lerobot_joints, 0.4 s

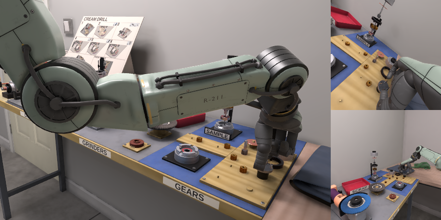R joints 50 22 81 26 -76 -44, 542 -397 37, 0 0 -100, 99 -11 0, 24, tips 22 26 129, 22 87 130, 8 53 89, -13 48 80. Torso joints 746. Base. Camera -44 -458 324, 83 48 -30, 51 -86 5
{"j1.pos": 50.1, "j2.pos": 21.8, "j3.pos": 81.1, "j4.pos": 25.5, "j5.pos": -76.0, "j6.pos": -44.1, "grip.pos": 21, "thumb_x.pos": 21.9, "thumb_y.pos": 26.2, "thumb_z.pos": 128.6, "index_x.pos": 22.2, "index_y.pos": 86.8, "index_z.pos": 129.9, "middle_x.pos": 8.1, "middle_y.pos": 52.6, "middle_z.pos": 89.3, "ring_x.pos": -13.4, "ring_y.pos": 48.4, "ring_z.pos": 79.6, "t1.pos": 745.5, "forward.pos": 0.0, "left.pos": 0.0, "turn_left.pos": 0.0}

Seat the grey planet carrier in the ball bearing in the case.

{"j1.pos": 50.0, "j2.pos": 21.4, "j3.pos": 79.4, "j4.pos": 25.8, "j5.pos": -74.0, "j6.pos": -45.1, "grip.pos": 21, "thumb_x.pos": 22.9, "thumb_y.pos": 26.2, "thumb_z.pos": 128.7, "index_x.pos": 22.3, "index_y.pos": 86.6, "index_z.pos": 130.8, "middle_x.pos": 8.1, "middle_y.pos": 53.1, "middle_z.pos": 89.4, "ring_x.pos": -13.4, "ring_y.pos": 48.4, "ring_z.pos": 79.7, "t1.pos": 745.5, "forward.pos": 0.0, "left.pos": 0.0, "turn_left.pos": 0.0}
